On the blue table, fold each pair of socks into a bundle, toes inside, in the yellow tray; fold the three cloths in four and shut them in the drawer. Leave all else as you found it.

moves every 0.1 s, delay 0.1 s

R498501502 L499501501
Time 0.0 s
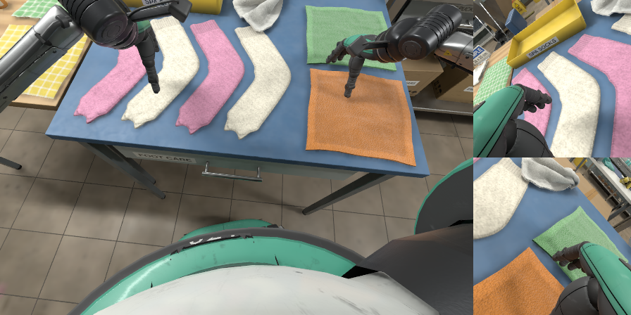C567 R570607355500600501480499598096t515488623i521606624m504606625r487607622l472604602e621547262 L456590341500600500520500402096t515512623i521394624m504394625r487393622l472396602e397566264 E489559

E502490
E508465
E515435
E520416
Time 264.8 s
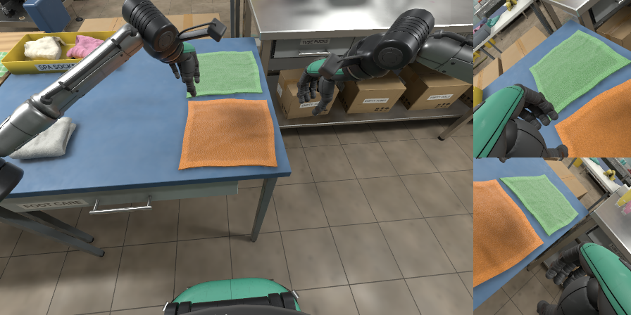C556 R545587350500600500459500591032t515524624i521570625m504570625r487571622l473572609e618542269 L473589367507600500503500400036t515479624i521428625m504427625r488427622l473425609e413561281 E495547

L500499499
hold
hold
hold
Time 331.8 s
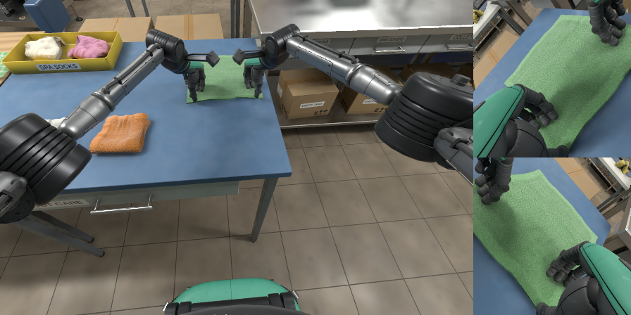C555 R515613393502600497462503593038t515521624i521574626m505574626r488573622l473575609e569552302 L470614387499600496480496402037t515479624i521427626m504427625r487427621l472425609e431563288 E495547

R501504468i500499500m500499500 L501501470
R501504468 L500501470
R501504468m499499500 L501502470i501501499m499501500
R501504468 L501502470
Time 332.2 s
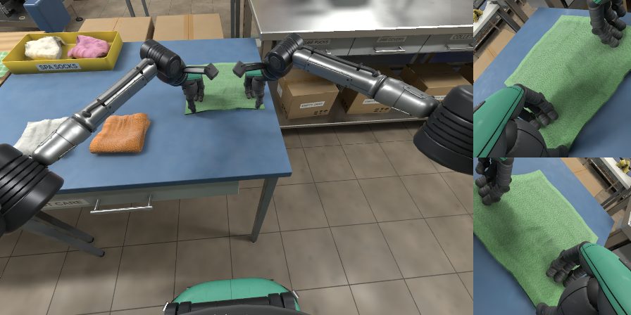C555 R515612380502600497463504593038t515521624i521573626m504573625r488573622l473575609e582554297 L470614375499600496480496402037t515479624i521427625m504427625r487427621l472425609e420569281 E495547

R501504468i500498500 L501501470m500501501
R501504468e520499491 L500501470m500500501
R501504468m500499500 L501501469i500500501
R501504468 L501501469
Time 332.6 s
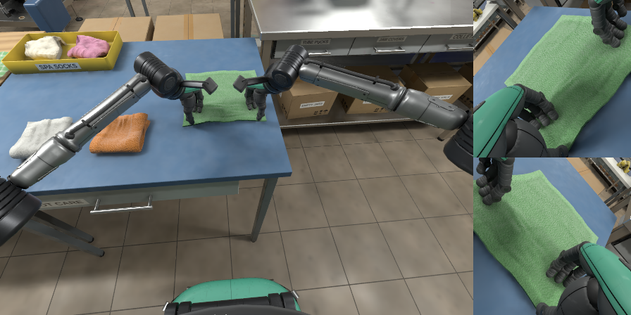C555 R516612366502600497463503593037t515521624i521572626m504572625r488573622l473575609e591553293 L470613360499600496480496402036t515479624i522428625m504428625r487427621l472425609e413573274 E495547

R501504468 L501501470i499500501e483502486
R501504468i500499499 L501502470
R501504468 L500502470
R501503469 L500502470m501500500
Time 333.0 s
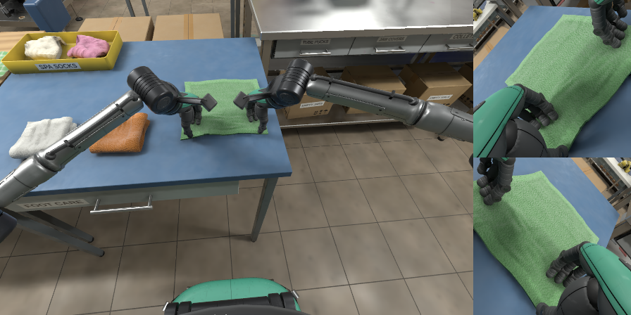C555 R516612353502600497463504593036t515521624i521572625m504572625r488573622l473575609e597554289 L470613348499600496480496402037t515479624i521427626m503428626r487427621l472425609e406574268 E495547

R501503469 L500502470
R501503468m500501500 L501502470
R501503468e510498492 L501502469
R501503468i501500501m501501501 L501502469i500501499
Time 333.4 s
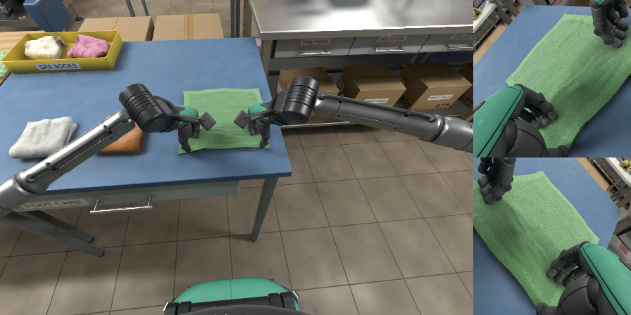C555 R516612340502600497463504593037t515521624i521572625m504572625r488573622l473575609e602554284 L471613336499600496480496402037t515479624i521427626m504427625r487427621l472425609e401576261 E495547

R501502469 L500502470
R500503469t500503500r500496500l500496500 L501501470i501500500
R501503469t501508499i499497499m500498499r500495500l500495500 L501501470
R501503468l500495500 L501501470m499500500
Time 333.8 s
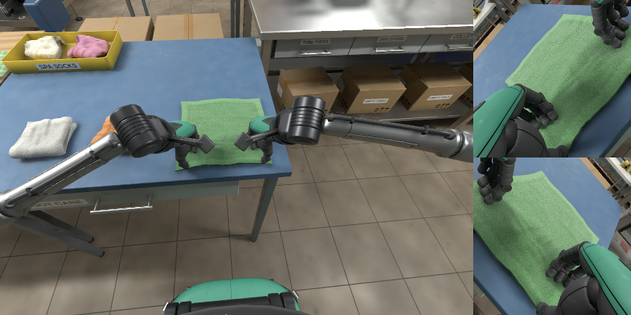C555 R516612329502600497463504593033t515524624i521572625m505572625r488569622l472572609e606554281 L471613325499600496480496402037t515479624i521427625m504428625r487427621l472425609e396576255 E495547

R501503472t500504500r500497500l500497500 L500501473
R500502476t499500500l500498500 L500501477
R500502482t499498501i500500501m500499501 L500501483
R500502488t500498500r500499500l500499500 L501501489
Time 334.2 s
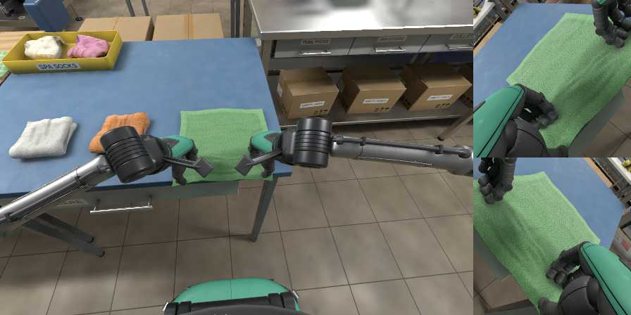C555 R517612319502600497463504593029t515527624i520571625m504570625r488567622l472569609e608555278 L471613315499600496480496402037t515479624i521428625m504427625r487427621l472425609e393576250 E495547

R501502494t500494501i501502501m499503501r500506500l500506500 L500501494i499500500
Ri501502500
Rt500496500i501502500
Rm500503501l500502500 Lm501500500
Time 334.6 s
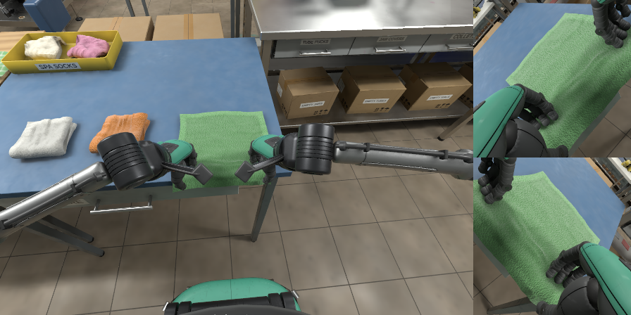C555 R517612318502600496463504593036t515522625i521572625m504572625r488572622l472574609e609555277 L471613314499600495480495402037t515479624i521428625m503427625r487427621l472425609e393576249 E495547

hold
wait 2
R500501499501500501500t500498500i500503500m500504500r500502500l500502500 L500500499502500499500t500502500i501498500m500498500r501498500l500498500
R501498498504500502500t500493500i500510500m500511500r500508500l500507500 L499498498505500499500t500507500i501492500m500491500r501492500l500493500e493495494
R502495496508500503500t500487500i500517500m500518500r500513500l500513500 L498495496509500498500t500512500i501484500m500484500r500487500l500488500
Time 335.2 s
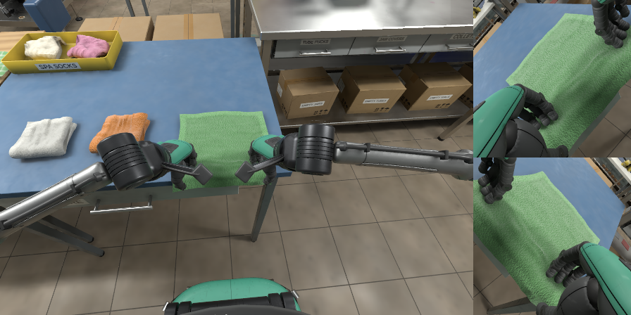C555 R517612317501600498463502593039t515520624i521574625m504574625r488574622l472576609e610555276 L471613313500600497480497402039t515480624i521427625m504426625r488426621l472423609e392575248 E495547

R503493496511500504500t500486500i500518499m500519499r500513500l501511500 L498492495512500497500t500513500i500482500m500483500r500486500l501489500
R503494495513500505500i500508500m500507500r500509499 L499494494514500497500i499491500m500492500
R502497494514500506500i499500500m500499500 L499497494515500497500t500505500i499499500m500499500r500496500
R502500494515500506500i500497500l500502499 L499500494515499497500l500499500
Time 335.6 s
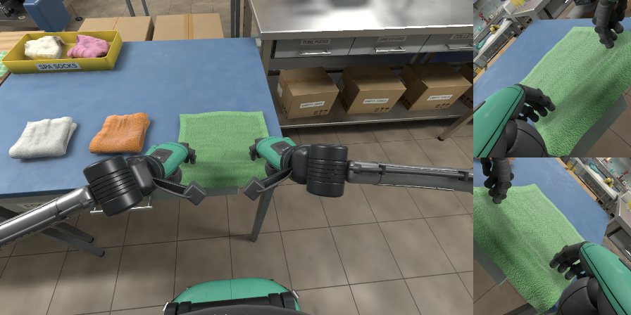C555 R518610317495599515463484592071t515506624i521591625m504592625r488588622l473589609e614555270 L470611312503599516480516403069t515494624i521409626m504410625r488411621l473411609e387573240 E495547

R503502494515501506500i500498500e508503484 L498501493516499496500
R502503494515501506500e506504486 L499503493516499496500l499499500
R502504494515502506500e504507487 L499504494516498497500
R502505494515502506500 L499505494516498497500
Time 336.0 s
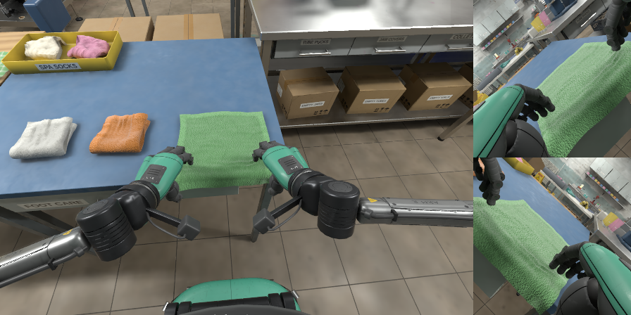C555 R518611314485591539467459585070t515505624i521589625m504589625r488589621l473591608e617558263 L470612310508591541484542411069t515495624i521411626m504411625r488411621l472410609e385572231 E495547

R502506495516502506500 L499505495516498497500
R501506496516502505500 L500506495516497498500
R500506496515502505500 L500506496516497498500
R501508496515502505500 L500507497516498498500
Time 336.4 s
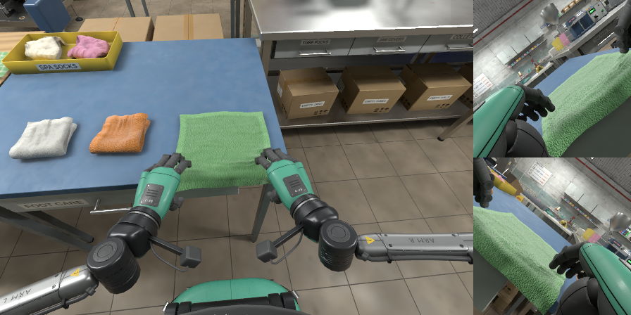C555 R519613313480579559474438574070t515505624i521589625m504589625r488589621l473591608e616563259 L470614309509579561489562422069t515495624i521411626m504411625r488411621l472410609e387575223 E495547

R500509497516502505500 L500508497516498498500e507509492
R500510497516502505500 L500509497517498498500e509511495
R500511498516502505500 L500510498517498498500
R499511500515503505500 L501510500515498498500
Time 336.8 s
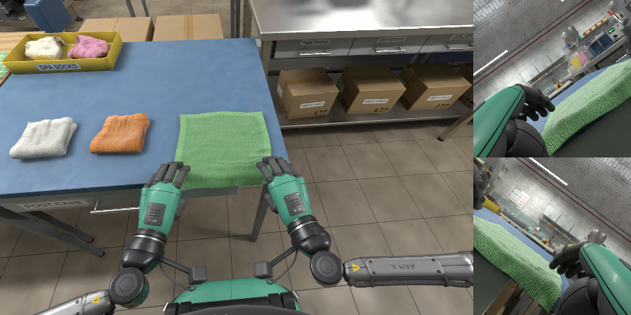C555 R519616312476561576481421558070t515505624i521589625m504589625r488589621l473591608e612571258 L470617308509561579493579439069t515495624i521411626m504411625r488411621l472410609e390580220 E495547

R498509504513503504500 L501508503514497498500
R499505511509502503500 L499505510510498499500
R499502516505501501500e493504509 L498502516505499500500
R499500515 L498500516501499500500
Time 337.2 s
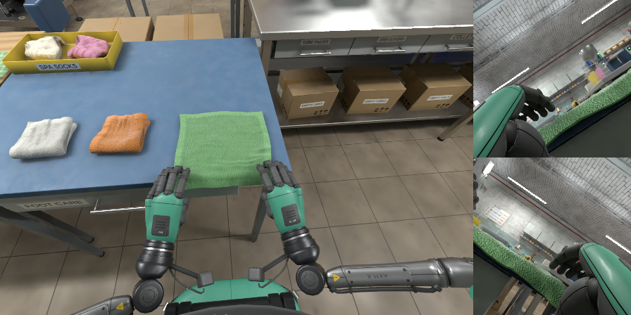C555 R519619316476549584487413547070t515505624i521589625m504589625r488589621l473591608e608576259 L470619311508549587496587451069t515495624i521411626m504411625r488411621l472410609e395584222 E495547

R499500511500501500500 L499500511
hold
R500500501
L500499500
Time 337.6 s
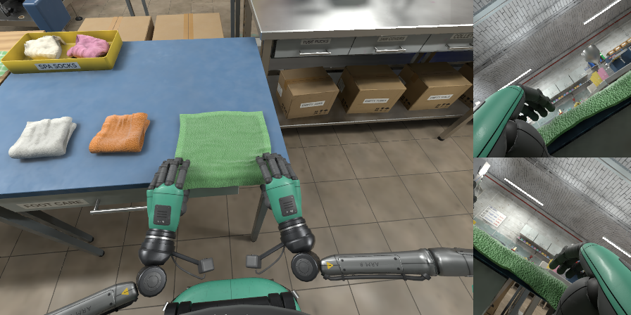C555 R518618319477548584487412547070t515505624i521589625m504589625r488589621l473591608e607576261 L469619315507549587496587451069t515495624i521411626m504411625r488411621l472410609e395585223 E495547

hold
Rt500504500i500496500m500497500r500497500l500494501 Lt500498500i500502500m500503500r500503500l500502500
Rt500506500i500494500m500495500r500495500l500492501 L500499499t500495500i500504500m500505500r500505500l500505500
R500500500t500506500i500494500m500495500r500495500l500493501 L500498499i500504500m500505500r500505500l500505500
R500499500t500505500i500494500m500495500r500495500l500495500 L500498498t500496500i500504500m500505500r500505500l500505500
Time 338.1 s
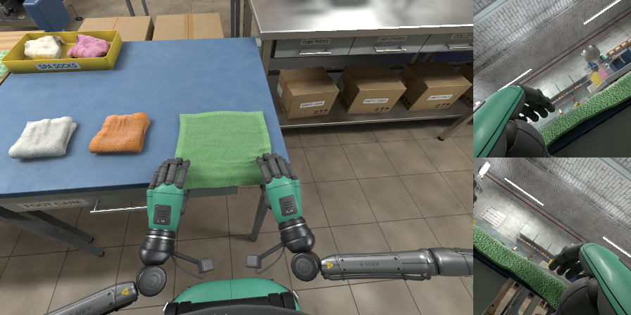C555 R518618319477548584487413547061t515509624i521584625m504585625r488586621l473584609e607576260 L469618315507549587496587451063t515492624i521414626m504415625r488414621l472414609e395585222 E495547

Rt500505500i500495500m500495500r500495500l500495500 L500498498t500496500i500504500m500505500r500505500l500506500
R500498499t500504500i500495500m500495500r500495500l500496500 L500498498t500496500i500504500m500505500r500505500l500505500
R501497497t500504500i500495500m500495500r500495500l500495500 L500497498t500496500i500505500m500505500r500505500l500505500
R501497496t500504500i500495500m500495500r500495500l500495500 L500497498t500496500i500505500m500505500r500505500l500506500
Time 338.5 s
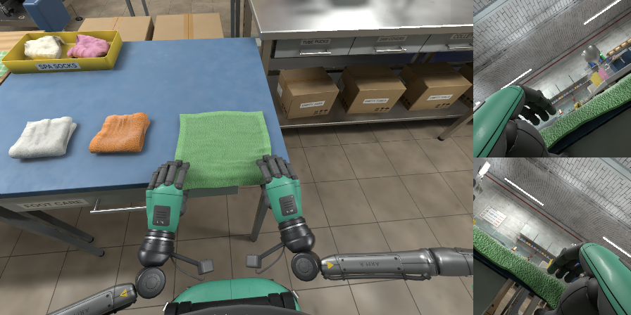C555 R518618319477549584487413547048t515515624i521577625m504579625r488579621l473577609e607575260 L469617314507549587496587451051t515487624i521420626m504422625r488421621l472421609e395584222 E495547

R501497496t500504500i500495500m500495500r500495500l500495500 L500498498t500496500i500505500m500505500r500505500l500506500
R500497496t500504500i500496500m500495500r500495500l500495500 L499498498t500496500i500505500m500505500r500505500l500505500
R500497496t500504500i500496500m500495500r500496500l500495500 L499498498t500496500i500505500m500505500r500505500l500505500
R501497496t500504500i500496500m500495500r500496500l500495500 L500498498t500495500i500506500m500505500r500505500l500505500
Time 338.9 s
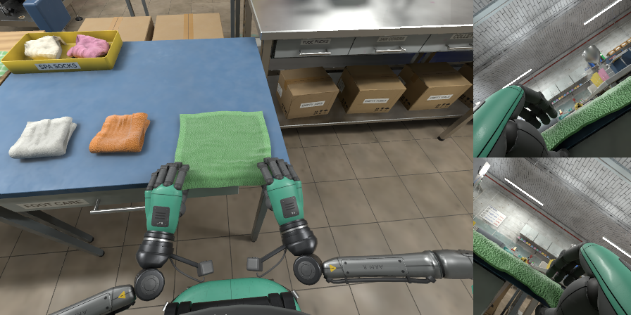C555 R518617317477549584487413547038t515519624i521572625m504573625r488573621l473572609e608575260 L469616313507549587496587451041t515483625i521425626m504427625r488427621l472428609e394584222 E495547

R501497496t500504500i500496500m500495500r500496500l500495500 L500498497t500495500i500506500m500505500r500505500l500505500
R501497496t500504500i500496500m500495500r500496500l500495500 Lt500495500i500506500m500505500r500505500l500505500
R501497497t500504500i500496500m500495500r500496500l500495500 L500499498t500495500i500506500m500505500r500505500l501505500
R500498497t500504500i500496500m500495500r500496500l500495500 L500498498t500495500i500506500m500505500r500505500l501505500
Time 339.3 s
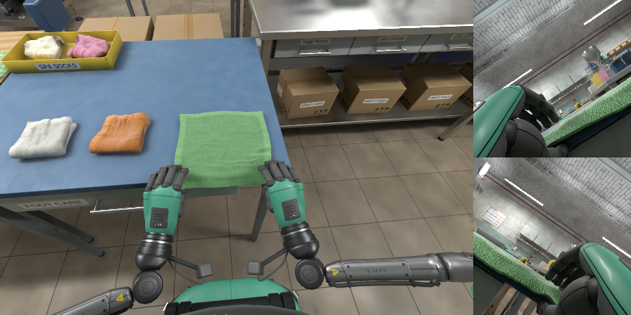C555 R519616316477549584487413547028t515524624i521566625m504566625r488568621l472565609e609574259 L469616312507549587496587451029t515477625i521433626m504434625r488433622l472434609e394584221 E495547

R500498497t500504500i500496500m500495500r500496500l500495500 L500498498t500495500i500506500m500505500r500505500l500505500
Rt500504500i500496500m500495500r500496500l500495500 L500499498t500494500i500506500m500505500r500505500l500505500
R501498498t500505500i500495500m500495500r500496500l500495500 L500499498t500494500i500506500m500505500r500505500l500505500
Rt500505500i500495500m500495500r500496500l500495500 Lt500495500i500506500m500505500r500505500l500505500
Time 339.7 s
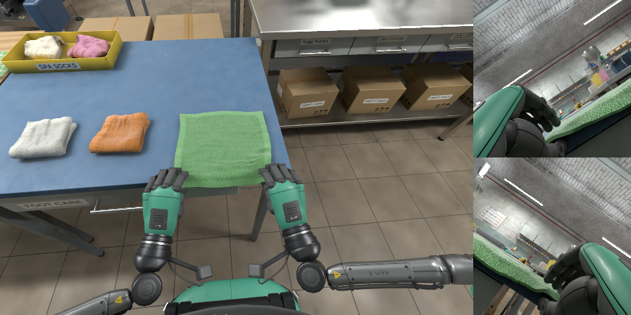C555 R519615315477549584487413547016t515529624i521561625m504559625r488562621l472558609e609574258 L469615311507549587496587451013t515469625i521441626m504441626r488440622l472442609e394583221 E495547

R501499498t500505500i500495500m500495500r500496500l500495500 L500499499t500494500i500507500m500505500r500505500l500505500
Rt500505500i500495500m500495500r500496500l500494500 L500499498t500494500i500507500m500505500r500505500l500505500
R500499499t500505500i500495500m500495500r500496500l500494500 L500499498t500494500i500507499m500506500r500505500l500505500
R500499499t500505500i500495500m500495500r500496500 L500499498t500494500i500507498m500506500r500505500l500505500
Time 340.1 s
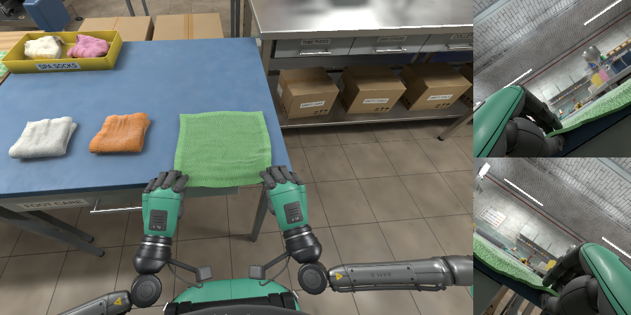C555 R519615314477549584487413547005t515535624i521555626m504554625r488558621l472552610e609574258 L469615311507549587496587451002t515464625i521447626m504447626r488446622l472447609e393583221 E495547

Rt500505500i500494500m500495500r500496500 Lt500493499i500504498m500506499r500505500
Rt500507500i500493499m500494500r500496500 Li500504499m500502499r500505500
Rt500508499m500495499r500496500 Lt501480493i499512496m500505497
Rt501519494i499489496m501493497r500493500 Lt503466485i498519492m500509495
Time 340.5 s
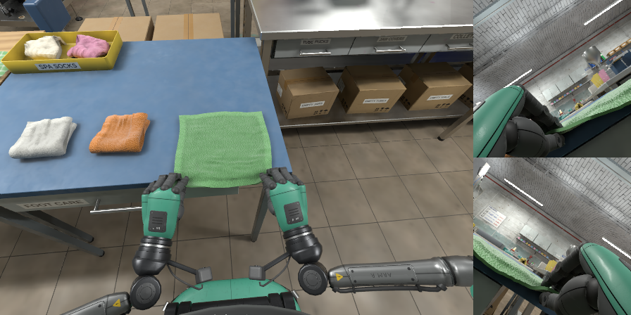C555 R519614314477548584487413547002t515535626i521552626m504551627r488553621l472549609e610574258 L469615310507549587496587451000t515464626i521449626m504450626r487452622l472451609e393583220 E495547

Rt503534485i497480492m501489494 Lt505458477i497524488m501512493
Rt505544476i496474487m502485491 Li497524488
Lt505459477
hold
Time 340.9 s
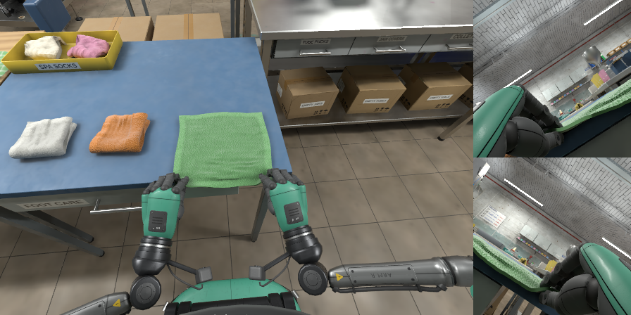C555 R519614314477548584487412547000t516536626i523551626m502550627r488547621l472549609e610574258 L469615310507549587496587451000t516460625i521449626m502452625r488453622l472451609e393583220 E495547

Rt505544476 Li497525487
L500499500
R501496502498500499500 L500496501499500500500
R501491503496500499500 L499492503497500500500
R501486506494499499500 L499486506494500501500
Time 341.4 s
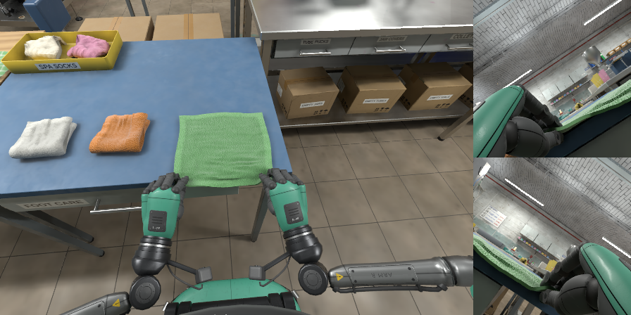C555 R520613314478551583486414549000t516537626i522552626m502550627r488547621l472549609e611573258 L469613311507551586496586450000t516460625i521449626m502453624r488453622l472451609e393582220 E495547

R501482508492499498500 L500482508491501501500
R501479511490499497500 L499479510489501501500
R500478512488498496500 L499479512488502501500
R499479515487498496500m502490494 L499480515487502501500
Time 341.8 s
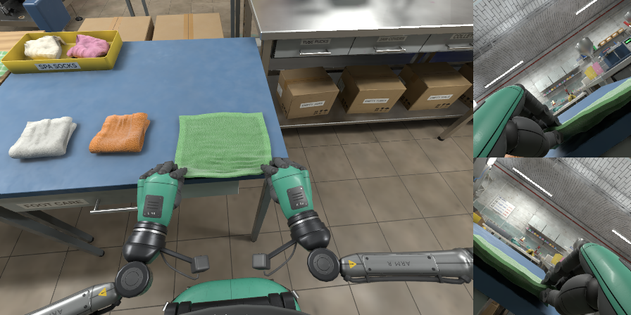C555 R520606318478561576483421559000t516538625i522552626m503546625r488546621l472549609e615565259 L469607314508562578494579439000t516460625i521449626m502453624r488453622l472451609e389578222 E495547

R498481516487499496500 L498481516486501502500
R498483517487499496500 L498483517486501502500
R498485517487499496500m500489493e502483512 L499485517486501501500e496492523
R498487517487499496500e501483515 L499486517486501501500
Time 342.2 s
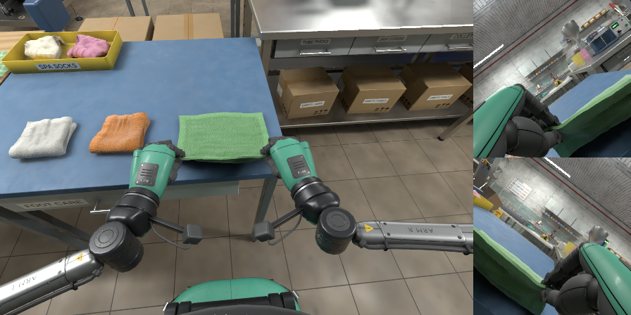C555 R519598325481578560476437574000t516538625i523552626m505547626r488546621l472549609e617559263 L468599322508578563491563423000t516459625i521449626m502453624r488453622l472451609e387575230 E495547

R499488516487499496500e499486514 L499488517486502502500
R498489516486498496500 L499490516486502502500
R498489516487498496500 L499489516487501502500
R498489517487499496500 L499490516486501502500
